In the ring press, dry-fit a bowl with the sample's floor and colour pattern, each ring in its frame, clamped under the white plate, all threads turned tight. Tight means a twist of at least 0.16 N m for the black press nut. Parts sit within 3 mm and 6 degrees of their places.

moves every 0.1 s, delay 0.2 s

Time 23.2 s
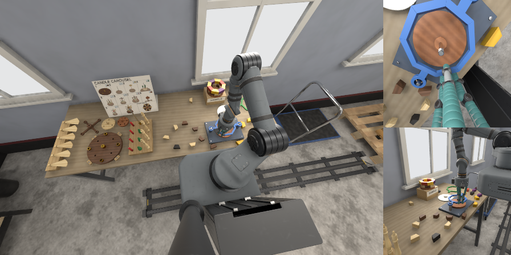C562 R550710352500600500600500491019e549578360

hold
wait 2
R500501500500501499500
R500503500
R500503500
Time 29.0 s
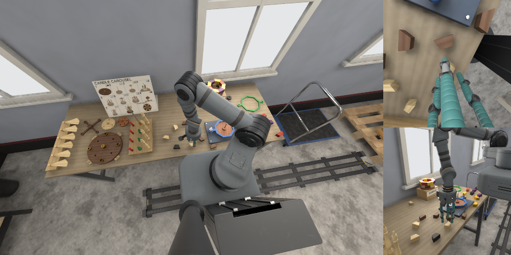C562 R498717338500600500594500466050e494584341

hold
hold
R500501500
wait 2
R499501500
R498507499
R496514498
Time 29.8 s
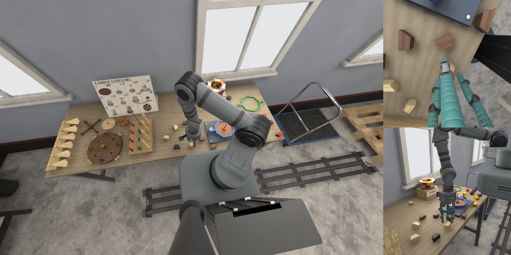C562 R498717338500600500594500466050e494585341

R497515499
R499511500500499500460
R500505500500499500460
R500502500500500500460
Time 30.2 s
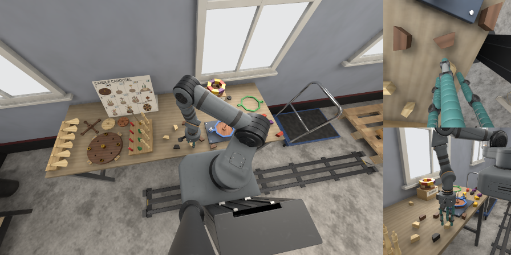C562 R497722338500600500594500466050e492589341

R500500500500500500460
R500500500500500500490
R500500500500500500490
R500500500500500500490
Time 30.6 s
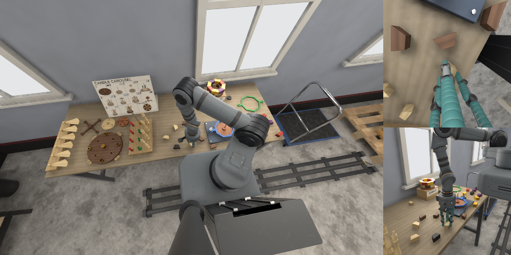C562 R497723338500600500594500467039e492591341

hold
R499499500
R499493501
R499485503
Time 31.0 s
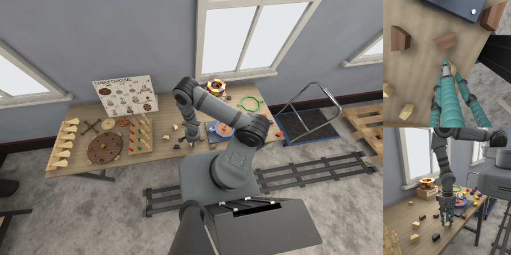C562 R497723338500600500594500467038e492591341

R500479508
R502476512
R506476517
R511477520500501500500
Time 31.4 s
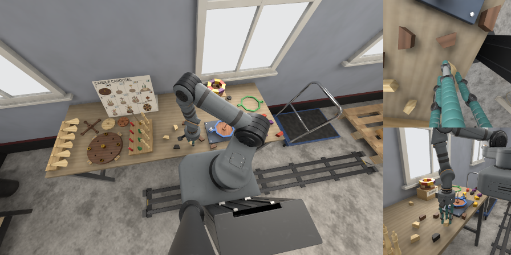C562 R497717339500600500594500467038e494585342

R516479522
R521481525
R526484527
R530486528
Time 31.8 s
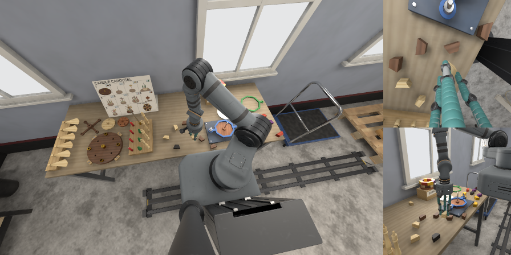C562 R501707348500600500594500466038e504574347

R534488530500501500500
R538491531
R542494532e549497510
R545496533e552500504
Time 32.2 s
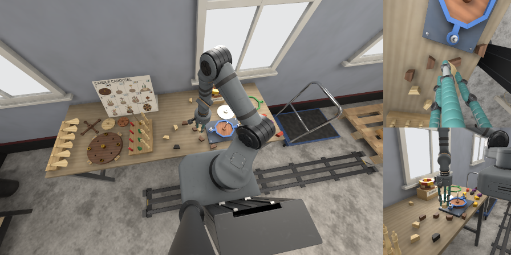C562 R515700360500600500594500466038e520568354

R547498531e547504508
R547502528501500500500
R543506524
R539508518
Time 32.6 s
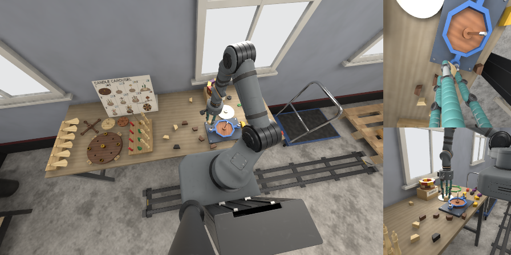C562 R534698374499600499594500465038e540568359

R533510512
R528512506
R520512501500501499500
R513511497
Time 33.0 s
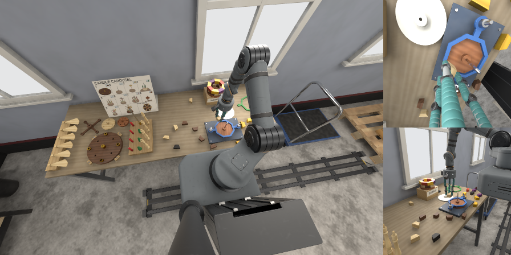C562 R552702382500600500594500465038e555573362

R507507497
hold
hold
hold
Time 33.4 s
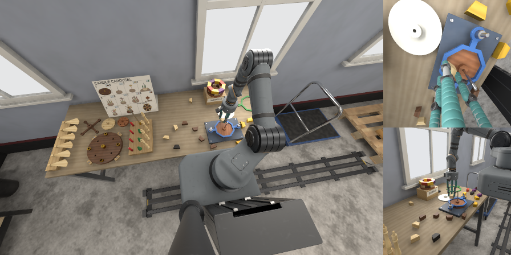C562 R558706382500600499593499464038e560577363

hold
R501500499
R502501498
R502503498
R501505499
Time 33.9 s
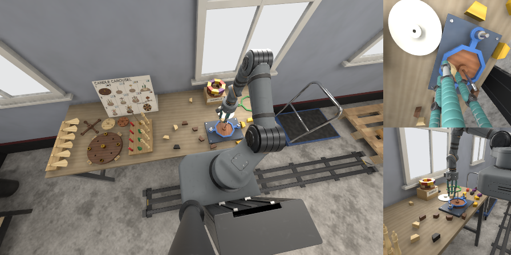C562 R559706381501600500593499464038e560576363

R500505500
R500505501
R500505500
R500505500
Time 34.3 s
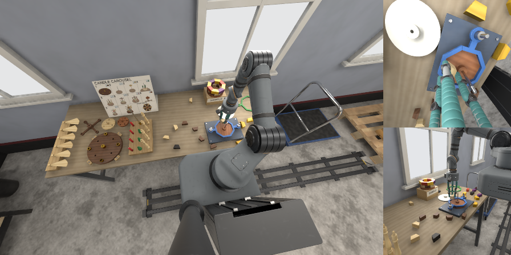C562 R559708381500600499593499464038e560578364

R500505500
R500505500
R500505500
R500504500
